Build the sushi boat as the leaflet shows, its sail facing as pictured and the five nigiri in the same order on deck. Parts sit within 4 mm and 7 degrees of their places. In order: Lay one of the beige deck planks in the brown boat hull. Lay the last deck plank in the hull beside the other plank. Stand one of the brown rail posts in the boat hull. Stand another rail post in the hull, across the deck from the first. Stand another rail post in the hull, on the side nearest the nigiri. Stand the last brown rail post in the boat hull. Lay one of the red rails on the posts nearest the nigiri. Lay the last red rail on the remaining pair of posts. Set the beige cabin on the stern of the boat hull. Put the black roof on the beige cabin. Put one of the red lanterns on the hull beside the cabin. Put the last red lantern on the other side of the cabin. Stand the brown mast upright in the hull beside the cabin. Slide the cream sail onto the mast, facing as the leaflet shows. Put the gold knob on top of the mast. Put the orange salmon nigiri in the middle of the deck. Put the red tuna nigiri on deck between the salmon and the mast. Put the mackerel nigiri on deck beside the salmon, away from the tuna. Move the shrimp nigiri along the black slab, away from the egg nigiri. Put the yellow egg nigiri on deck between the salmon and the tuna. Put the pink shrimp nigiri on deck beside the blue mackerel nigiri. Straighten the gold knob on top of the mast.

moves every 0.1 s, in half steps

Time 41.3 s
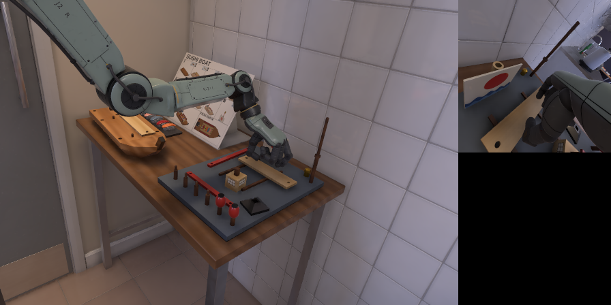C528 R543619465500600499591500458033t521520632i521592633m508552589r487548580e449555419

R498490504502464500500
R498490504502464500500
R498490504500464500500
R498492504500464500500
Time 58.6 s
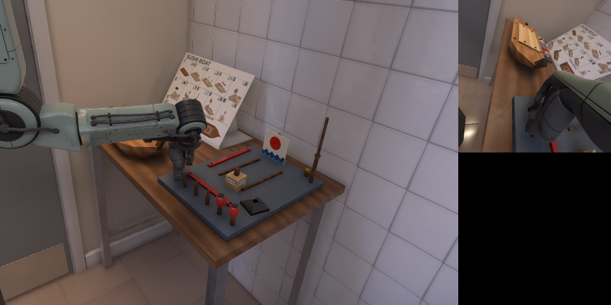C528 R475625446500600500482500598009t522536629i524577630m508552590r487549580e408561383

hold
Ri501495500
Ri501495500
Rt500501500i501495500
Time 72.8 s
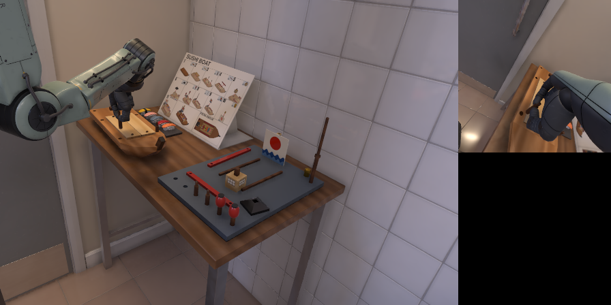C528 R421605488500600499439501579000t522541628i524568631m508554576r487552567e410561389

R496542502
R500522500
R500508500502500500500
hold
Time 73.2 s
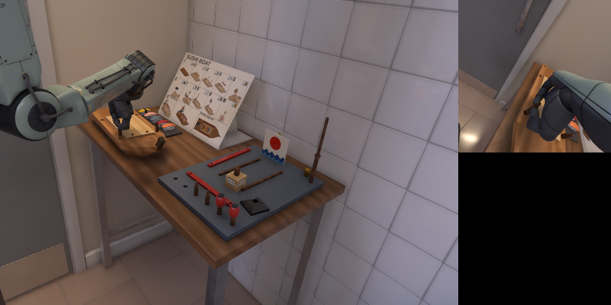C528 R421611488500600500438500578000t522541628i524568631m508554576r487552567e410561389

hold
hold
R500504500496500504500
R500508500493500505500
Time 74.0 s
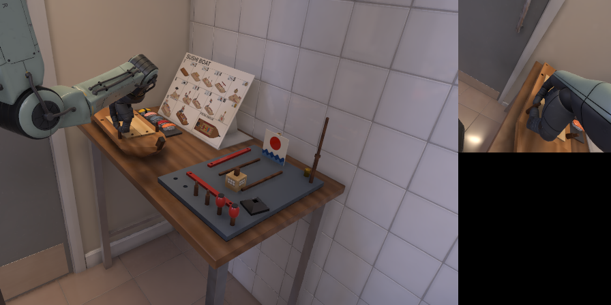C528 R421614488497600497438501578000t522541628i524568631m508554576r487552567e411561391

R500514500
R500520498
R500516500
R500510500
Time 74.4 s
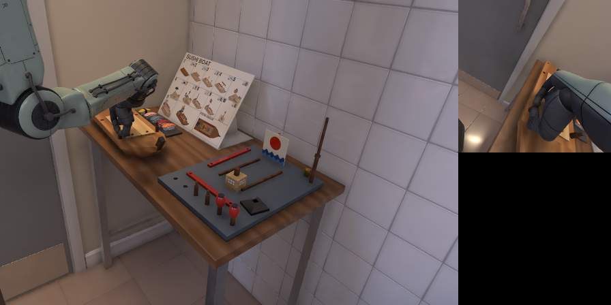C528 R421618488497600496437501578000t522541628i524568631m508554576r487552567e411561391

R500508500
R500506498
R500504500
R500502500
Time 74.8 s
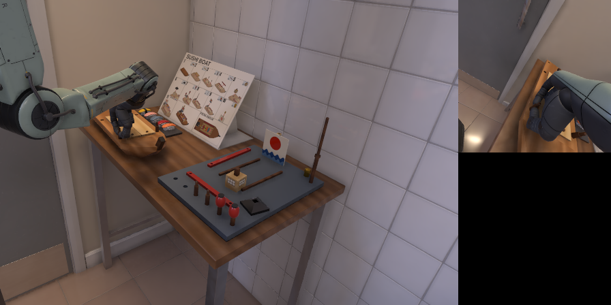C528 R421619488497600497437501578000t522541628i524568631m508554576r487552567e411561391

hold
hold
Rt500502500i500498499
Rt500501500i500499500
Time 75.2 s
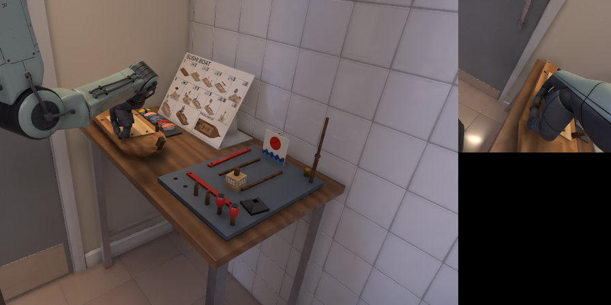C528 R421619488497600497437501578001t522541629i524568631m508554576r487552567e411561391

Rt500499500i500501500
hold
Rt500499499i500501499
Rt500499500i500501500
Rt500495500i499506500m500500501r500500501
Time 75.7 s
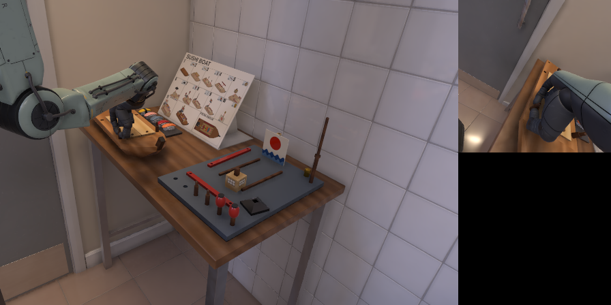C528 R421619488497600497437501578003t522539628i524570631m508554576r487552567e411561391

Ri499507500m500499506r500498505
Ri499505500m500500507r500499506
Rt501500500m500500507r500499506
Rm500500507r500499506
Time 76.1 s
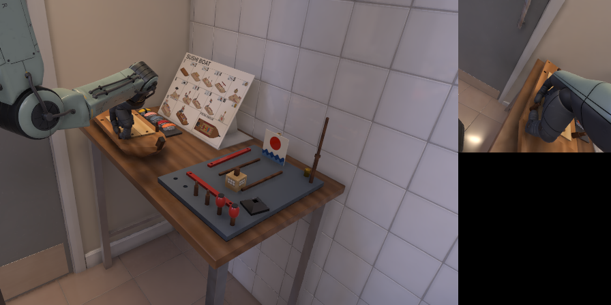C528 R421619488497600497437501578011t522535628i523576631m508553583r487551574e411561391

Rt500501500m500499506r500498505
R500490500r500498504
R500474500
R500458500
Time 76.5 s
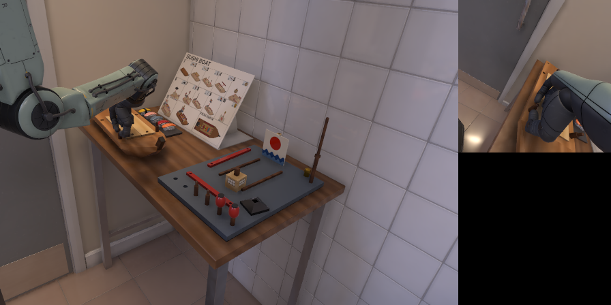C528 R421616488497600497437501578009t522536628i523577631m508552589r487548579e411561391

R500450500
R509442493500504500500
R522432482500510500500
R544444464500514500500t500499500
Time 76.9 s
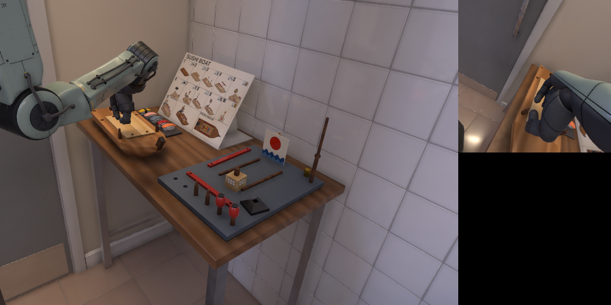C528 R423603486497600497440500580009t522536628i523577631m508552589r487548579e411561390

R568472444500514500500
R581494431500514500500
R585504430500514498500
R585506430498514498500
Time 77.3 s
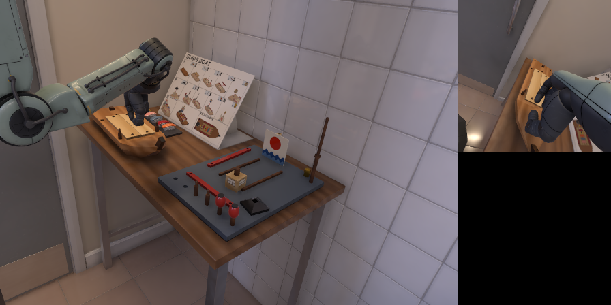C528 R439599472497600499450499586010t522535628i523577631m508552589r487548579e408561384

R585506430498514498500
R585506430498512498500
R585506430498512498500
R585506430498514498500
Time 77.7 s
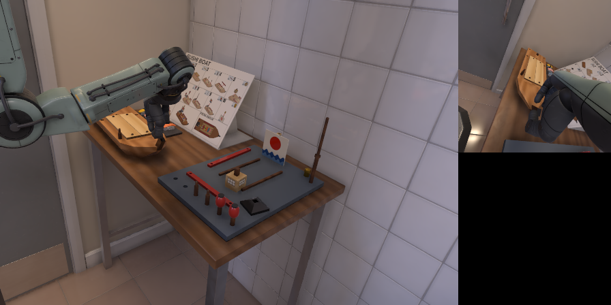C528 R458600457497600500459499591010t522535628i523577631m508552589r487548579e408561383

R585504430498514498500
R585504430498512498500
R585504430498512498500
R585508430498514498500
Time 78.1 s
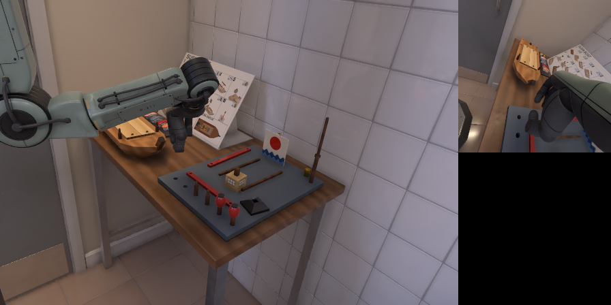C528 R477601441498600501468499595010t522535628i523577631m508552589r487548579e413561385

R585512430498514498500
R570530442498514496500
R544558464498514496500
R522566482498510498500
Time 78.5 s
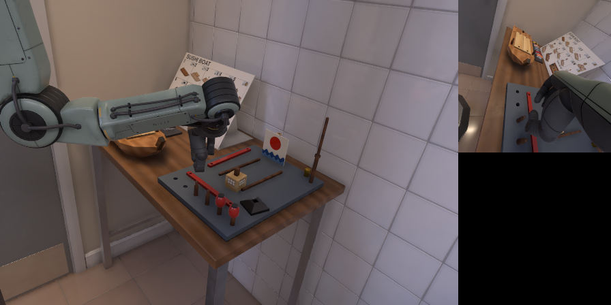C528 R491608429499600501479499598010t522535628i523577631m508552589r487548579e419561385

R507552495498506498500
R502532500
R500514500
R500504500
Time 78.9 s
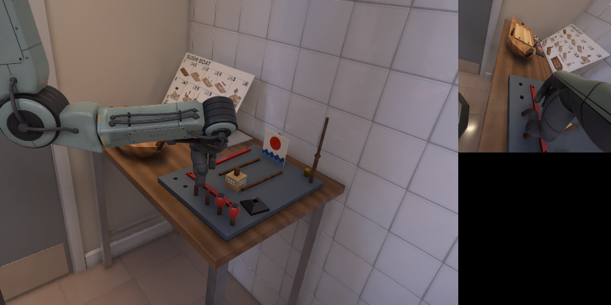C528 R492616428500600500481500598010t522535628i523577631m508552589r487548579e419561384

hold
R500500500
hold
hold
R500512500
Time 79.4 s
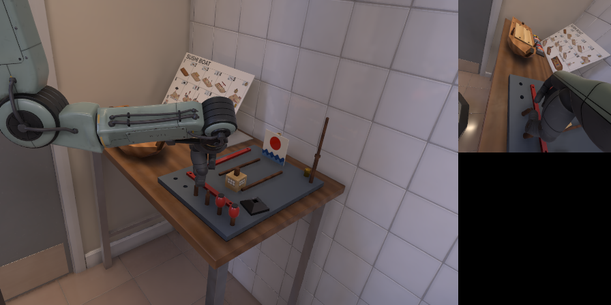C528 R492616428500600500481500598010t522535628i523577631m508552589r487548579e418561384

R500524498
R500528498
R500528500
R500524500
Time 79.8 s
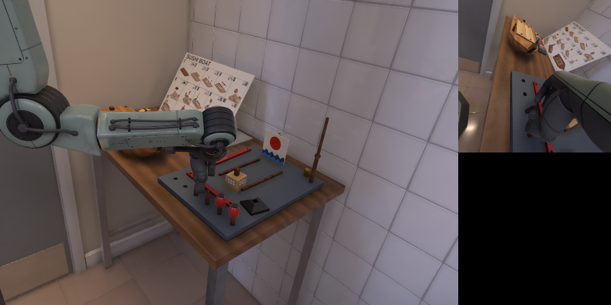C528 R492622428500600500481500598010t522535628i523577631m508552589r487548579e418561384

R500518500
R500512500
R500506500
R500502500
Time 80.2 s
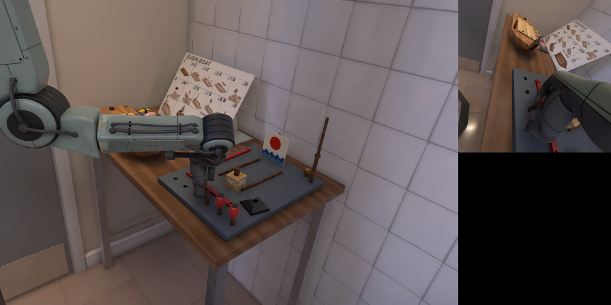C528 R492625428500600500481500598010t522535628i523577631m508552589r487548579e419561384

hold
Rt500503500i500496499
Rt500505501i501495500
Rt500504500i501495500
Rt500503500i501495500
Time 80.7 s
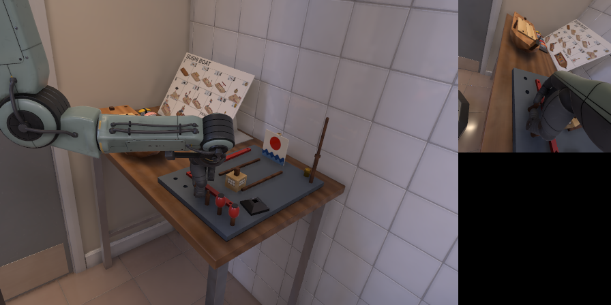C528 R492625428500600500481500598004t522539629i524572631m508552589r487548579e419561384

Ri500495500
Rt500501500i500495500
Rt500499499i500499499
Rt500502498i500498498m500500498r500500498
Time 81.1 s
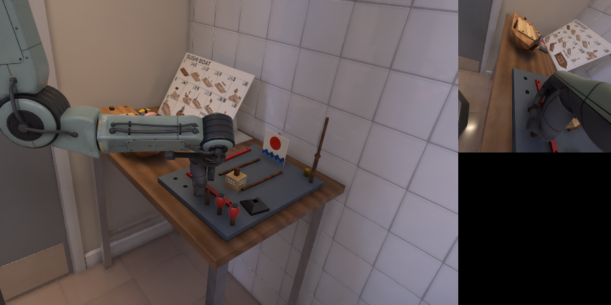C528 R492625428500600500481500598002t522539629i524568631m508552589r487548579e419561384

Rt501504498i501497498m500500496r500500496
hold
Rt501504499i501496499m500500496r500500496
Rt500504499m500500496r500500497
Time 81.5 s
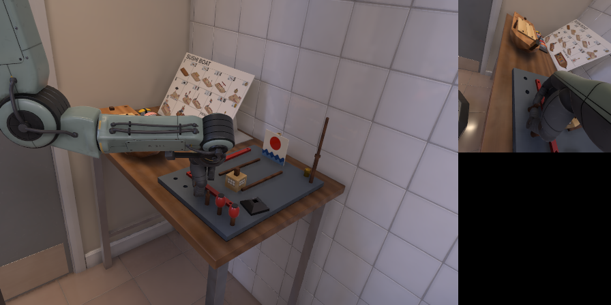C528 R492625428500600500481500598000t522541628i525568630m508552585r487548575e419561384

Rm500500496r500500497
Rm500500496r500501497
hold
R500492500i500496498m500500496r500501497
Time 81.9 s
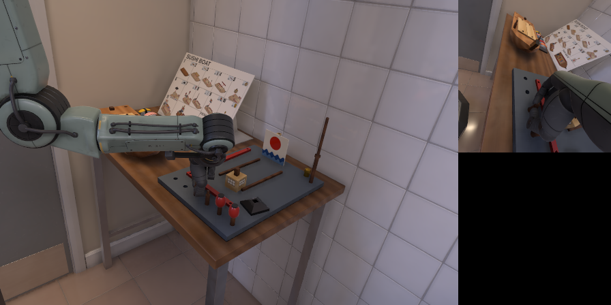C528 R492625428500600500481500598000t522541628i525568631m508552580r487549571e419561384

R500476500
R500456500m500501498r500501498
R500440500500496500500
R492438519500492502500t501505499i501495498m500501499r500502499
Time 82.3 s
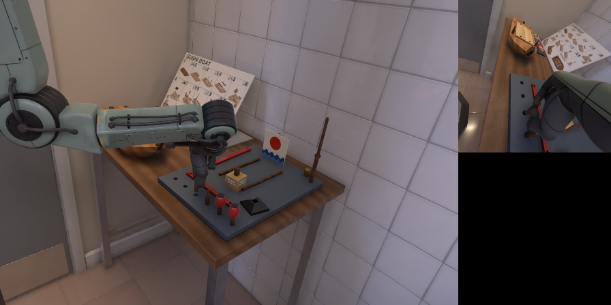C528 R492616428501600500480500598000t522541628i525567631m508553577r487550569e418561384

R481446554500492502500
R470462580500490500500
R463480593500490500500
R463490597500490502500
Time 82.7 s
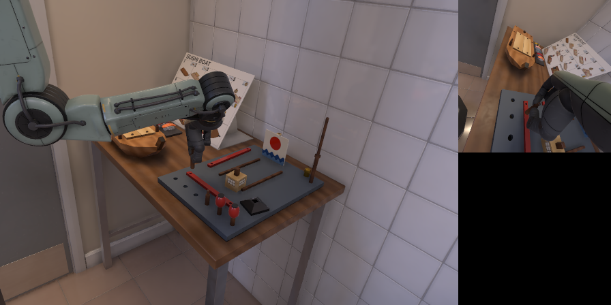C528 R486607444501600499473501596000t522541629i525567631m508554576r487552568e419561387

R463494597502492502500
R463494597502492500500
R463494597502490500500
R461492597502492500500
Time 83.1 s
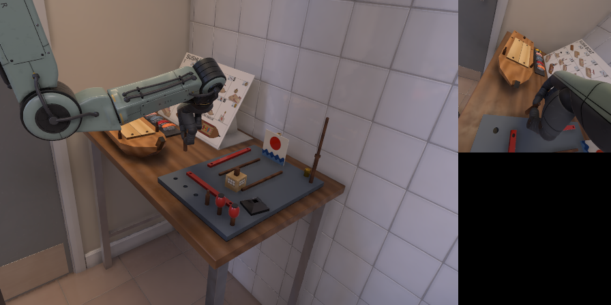C528 R478605465500600499466501594000t522541629i525567631m508554576r487552568e422560392

R459492596502492500500
R457494596504490500500
R455494594504490500500
R449492590502492502500
